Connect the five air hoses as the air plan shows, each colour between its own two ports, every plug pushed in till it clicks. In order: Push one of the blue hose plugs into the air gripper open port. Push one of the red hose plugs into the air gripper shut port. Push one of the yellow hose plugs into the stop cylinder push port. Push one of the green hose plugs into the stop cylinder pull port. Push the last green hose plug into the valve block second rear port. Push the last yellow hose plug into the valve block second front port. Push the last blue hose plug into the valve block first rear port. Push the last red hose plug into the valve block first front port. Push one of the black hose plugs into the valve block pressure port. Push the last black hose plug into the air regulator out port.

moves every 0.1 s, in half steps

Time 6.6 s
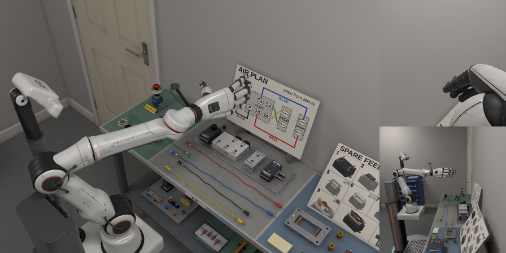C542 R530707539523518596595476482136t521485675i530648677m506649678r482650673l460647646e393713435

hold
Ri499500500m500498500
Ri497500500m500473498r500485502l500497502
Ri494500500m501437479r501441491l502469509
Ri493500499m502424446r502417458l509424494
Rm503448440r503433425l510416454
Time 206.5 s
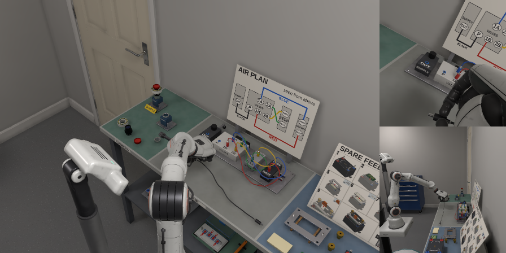C542 R504805534492598516568493573000t524551654i526577657m509564589r486559580l469559573e484705403

R550432446480492471500r500502499
R548434447479492469500
R543442451479492469500
R538448455479492468500
R533452459479492468500
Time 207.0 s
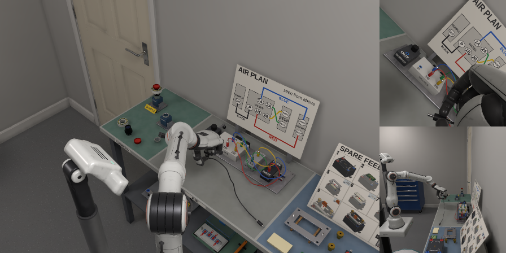C542 R516789520520598499559489580000t524551654i527577657m509564589r486561579l469559572e483704392

R530454462479492468500
R530458462479492468500
R529458460479492468500
R531456460479492469500
R534456456479492468500
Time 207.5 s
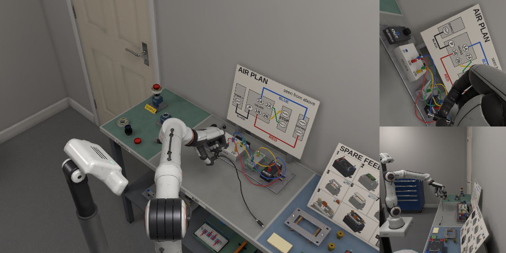C542 R526777509547587484550489586000t524551654i527577657m509564589r486561579l469559572e483703387

R534456456479494468500
R535454454479492468500
R539452452479492468500
R541452451479494469500
R541454451479494469500
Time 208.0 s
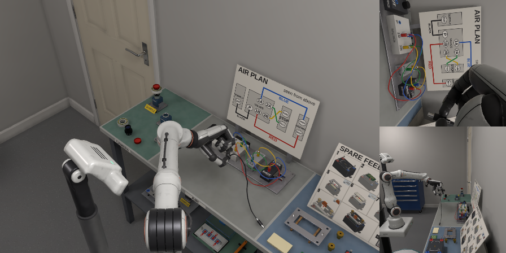C542 R537764496571566474540493591000t524551654i527577657m509564589r486561579l469559572e483704379

R542450449479492468500
R541444447479492468500
R541434451482494471500
R539424457483494472500t503516492
R526418468487496479500
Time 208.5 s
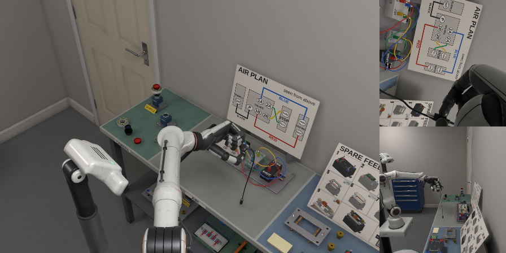C542 R548745483587540470532500595000t525551654i527577657m509564589r486561579l469559572e483705368

R513414484494498490500
R494424502
R476446520
R465468531
R461488533
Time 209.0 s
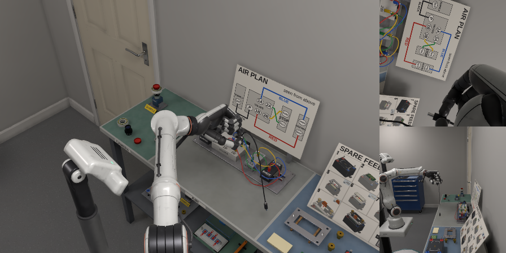C542 R543729486588537471532500595000t525551654i527577657m509564589r486561579l469559572e484705369

R463498532
R465500531
R455500537
R438500550t502512494i501490495
R427500561t502510495i501492496m500501500
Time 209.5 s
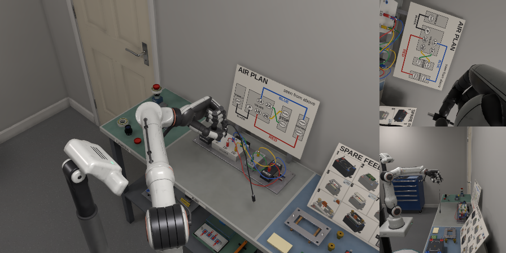C542 R529730498588537470532500595000t525551654i526577657m509564589r486561579l469559572e483703382

R426500562t503512494i502490495
R427500561t502513493i502489494
R427500561t502515493i502487493
R429500560t502513494i502489494
R429498559t503515493i503487493
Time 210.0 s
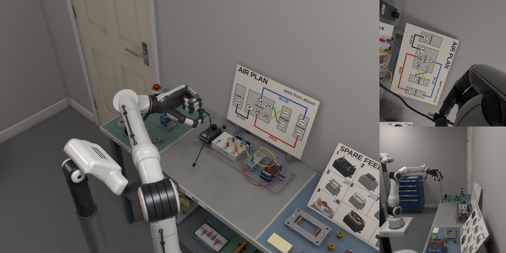C542 R509730516588537470532500595000t525551654i527577657m509565589r486561579l469559572e477705403

R436498551t503516492i503486492
R453500538
R465498531i501485491
R466498529
R466512529t501512494i498489494
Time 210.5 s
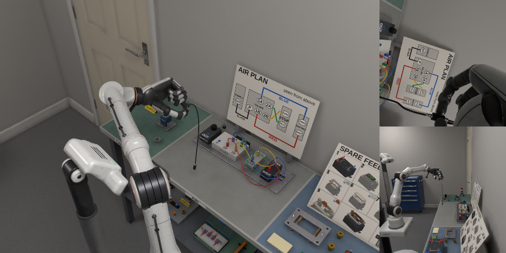C542 R496730527588537470532501595000t526551655i533577657m509565589r486561579l469559572e470711418

R465534527t501508496i495493496m500500499r500501499l500501499
R476552520t502509495
R490564508t502508496i500494497
R505568502500498500500i501493496m500500501l501499501
R510568504500494500500
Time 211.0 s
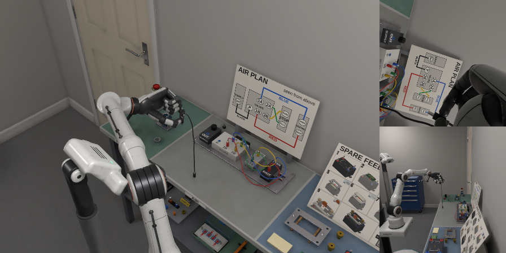C542 R492746532588536471531501595000t526551655i526577657m509565588r486562579l469560572e467713423

R522570517500488500500t501510495i501492496
R534572532501482502500t502512494i502490495
R531554529501484502500t502514493i502489494
R513522512501490502500t502515492i503487492
R502502499t502517491i503486491
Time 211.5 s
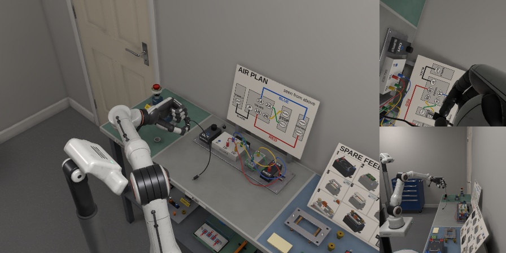C542 R498760538591536480521501598000t526552655i527577657m509565589r486562579l469559572e469713422

hold
Rt501512494i501490494
Rt501508496i501494497m500500499l500501499
hold
R502496499
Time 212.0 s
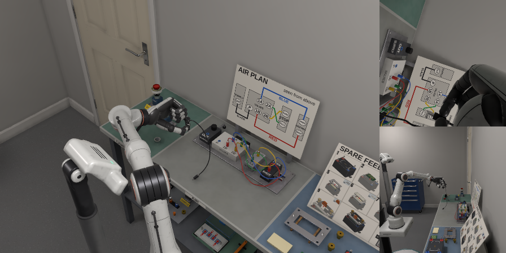C542 R498759538591537480521501598000t526551655i526577657m509565588r486562579l468560571e469712422

Rm500500501l501499501
hold
hold
R505504502502498499500
R527526524500488500500
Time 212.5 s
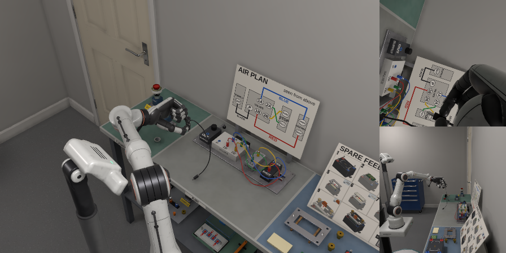C542 R499760539591536482519500598000t526551655i526577657m509565589r486562579l469559572e470712422

R550548549500476500500t501507497i501495498
R563558561501474502500i501494497
R564558563501474502500t501508496i501493497
R565554567501476502500t501509496i501492496
R566550568501478502500t501510495i502491495
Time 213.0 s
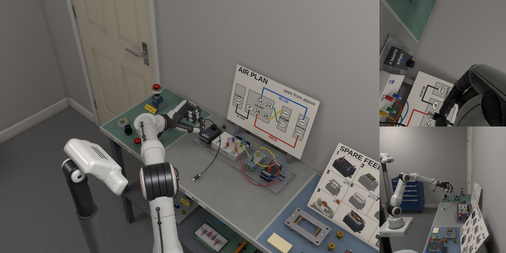C542 R516775558593537501498501600000t526552655i526577657m509565589r486562579l469559572e475714426

R569550570503478501500t501511494i502490494
R568550568503480501500t501512494i502489494
R566554562503480501500
R560562558503482501500
R542570541503486501500
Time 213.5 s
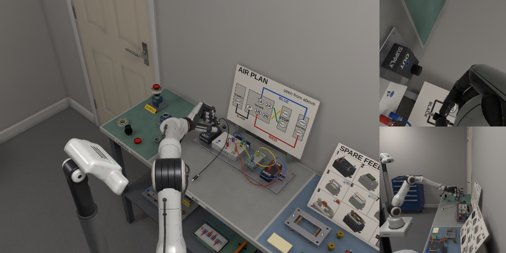C542 R533791576592537515484501599000t526552654i526577657m509565589r486562579l469559572e482721438

R525576525502490499500
R512566508
R504548500
R501522497
R500506496t501508496i502493496
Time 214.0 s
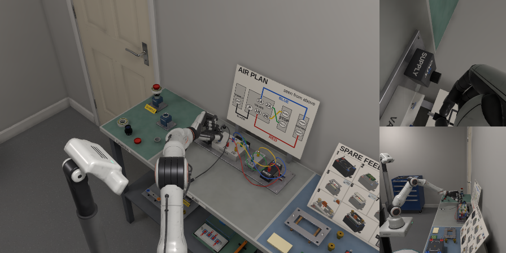C542 R535804579591536518481501598000t525552654i526578657m509565589r486562579l469559572e483726444

Rt501505497i501495497
R501498497
hold
Ri501496498
hold
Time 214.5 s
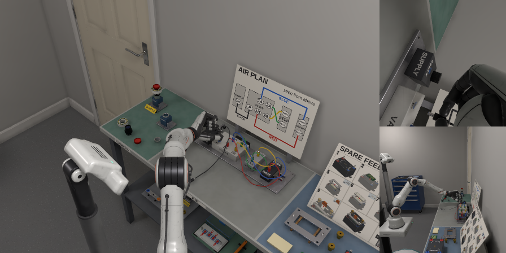C542 R535805579591536518480501598000t526551654i526578657m509565589r486562579l469559572e484726444

hold
hold
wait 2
R497512497
R493524498
R496526500t500506497i500495497
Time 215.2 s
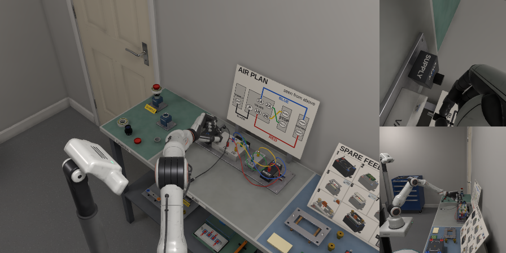C542 R535808579591537518481501598000t526551654i527578657m509565589r486562579l469559572e483727446

R499516498i500495498
R500512496
R500508496
R499506498
R499504498
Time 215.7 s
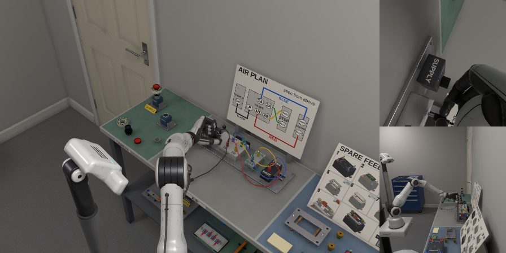C542 R534812579591537518481501598000t525551654i526578657m509565589r486562579l469559572e483729447

R501504497
R501502497
R499502496
hold
R499500496
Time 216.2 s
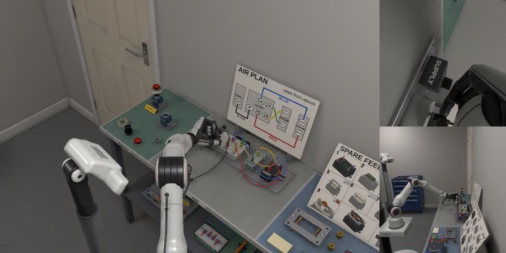C542 R534813579591536518480501598000t525551654i526578657m509565589r486562579l469559572e483729448

R499502496
R499504496
R501506497i501494497
R501506497t501507497i501493496r499500500
R500506496t502508497i502492496
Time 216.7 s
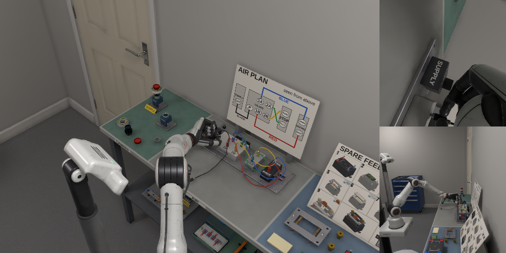C542 R534814579591537518481500598000t525551654i526578657m509565589r486561579l469559572e483729448

Rt502510496i502491495
Rt502511495i502490494
R501504497t502512494i502488493
hold
Rt502509496i502491495
